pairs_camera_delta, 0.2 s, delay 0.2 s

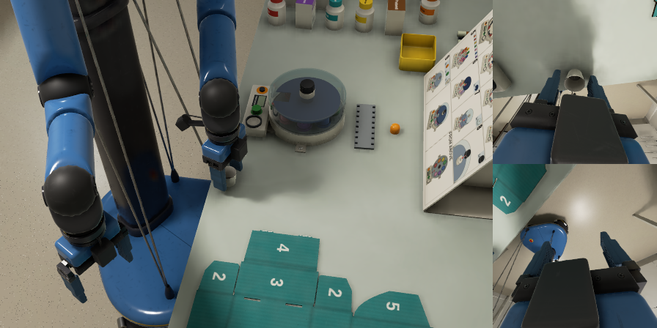R -247 187 1150, 5 66 75, -66 59 -47, 94. L -39 22 1440, 5 66 75, -52 66 -54, 54. Base. Camera 1113, -5 -66 -75

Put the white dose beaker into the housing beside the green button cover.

R: position x=+0 y=+0 z=+0 | L: position x=-1 y=+0 z=+0 grip=-21 | base forward=+0 left=+0 turn_left=+0.0
